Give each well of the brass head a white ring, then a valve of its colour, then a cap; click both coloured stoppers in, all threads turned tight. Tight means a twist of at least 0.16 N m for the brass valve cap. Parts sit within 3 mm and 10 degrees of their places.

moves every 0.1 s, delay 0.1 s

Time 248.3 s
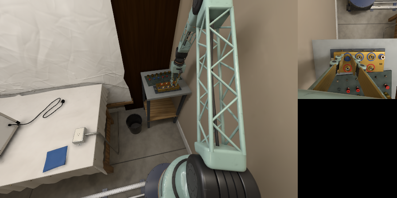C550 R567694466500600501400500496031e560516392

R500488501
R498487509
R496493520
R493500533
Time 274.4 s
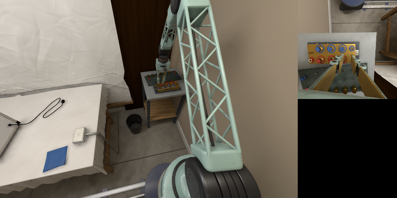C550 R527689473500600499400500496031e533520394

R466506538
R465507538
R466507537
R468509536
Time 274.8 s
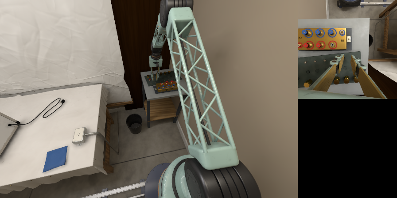C550 R513692489501600498400501496031e525535401

R474513530
R481516522
R490515512
R497512504
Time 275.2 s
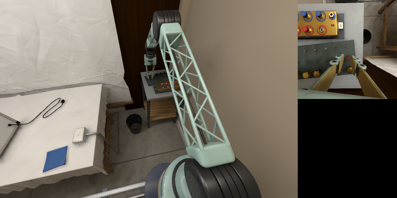C550 R502697500501600498400501496031e520548405

hold
hold
hold
hold
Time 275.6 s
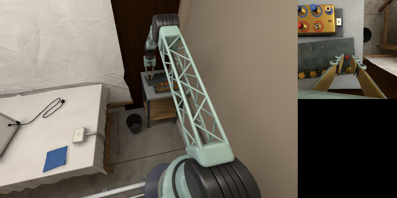C550 R502699501500600500400500496031e520548405

R500508500
R500514500
R500514501
R500508501500500500483
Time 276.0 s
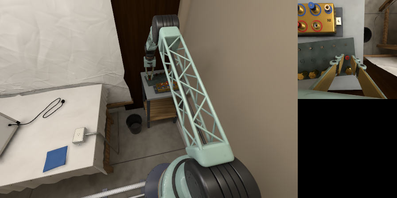C550 R502703500500600500400500496031e520551406

hold
hold
hold
R500500500
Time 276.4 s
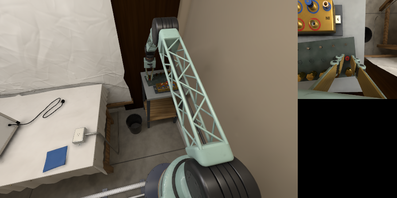C550 R502704501500600500400500496018e520551406

hold
hold
R500500500500500500494
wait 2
R500494500
R502487499
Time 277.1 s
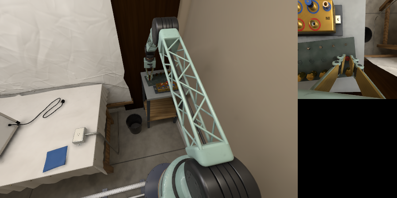C550 R502704501500600500400500496018e520551406

R510482493
R519483485
R529484477
R535484472
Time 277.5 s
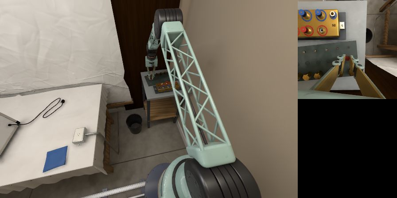C550 R510696495500600501400500496018e524539402

R538485470
R539486469
R538486470
R536488472
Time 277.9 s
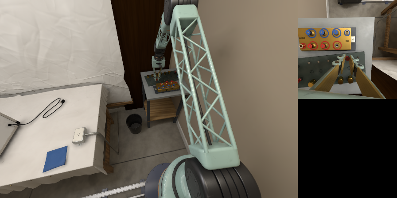C550 R526690482499600502400499496018e535523396

R530493477
R523498483
R512504491
R504507497499500499500
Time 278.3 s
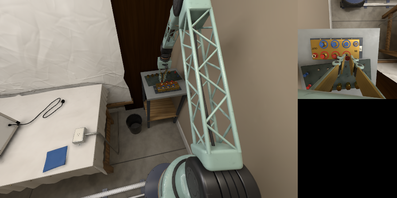C550 R536689474499600501400499496018e541517394

R500506500
R500502500
hold
hold
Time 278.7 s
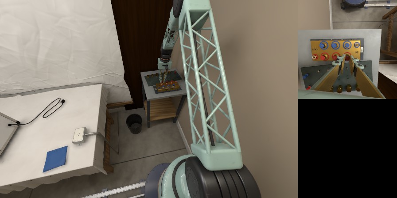C550 R536690474500600500400500496018e540519394

R500505500
R500508500
R500509500
R500506500
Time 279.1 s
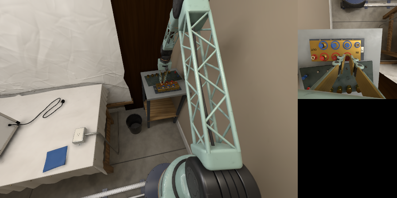C550 R536693474500600500400500496018e540520395

hold
hold
hold
R500501500500500500513
hold
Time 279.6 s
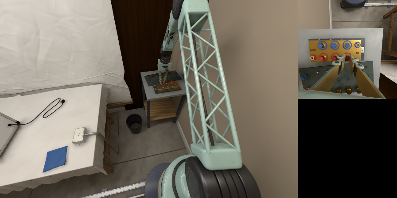C550 R536693474500600500400500496018e540521395

hold
hold
hold
hold
hold
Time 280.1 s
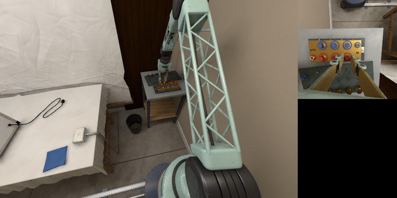C550 R536694474500600500400500496031e540521395

hold
R500493500500502500507
R499487501500505500500
R492486508500505500500
R484493518500505500500
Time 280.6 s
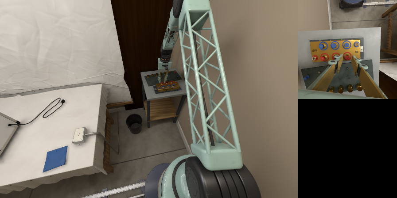C550 R535689476500600501400500501038e540519395

R474499528499505500500
R468502535500505500500
R464505539501505500500
R464506539501505500500
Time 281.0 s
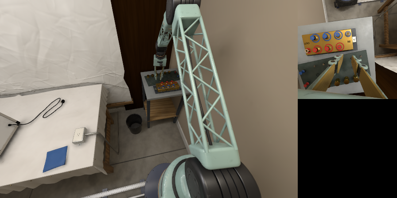C550 R523690489500600499400500509038e532530399

R464506539501505500500
R464506539502505501500
R464507539502504501500
R467507537503504501500
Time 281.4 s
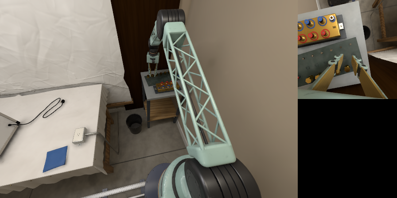C550 R507691506500600498401501516038e523549406

R472509531503505501500
R479509523503505501500
R488511514502504501500
R496512506502503501500
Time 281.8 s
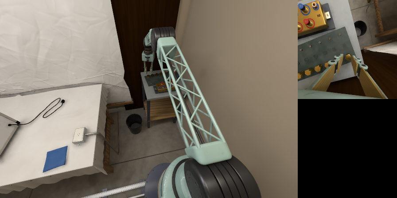C550 R498695516501600498403501523038e518566410

hold
hold
hold
hold
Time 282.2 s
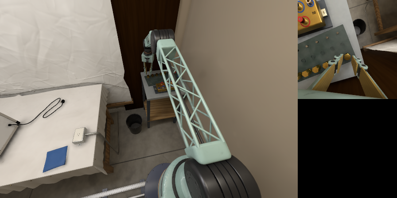C550 R498697516500600500403500524038e518565410

R500505500
R500510499
R500514499
R500512500
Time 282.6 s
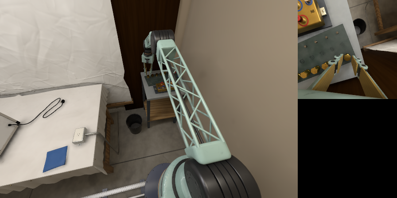C550 R498701516500600500403500524038e518567410

R500509501
R500507500500500500484
hold
hold
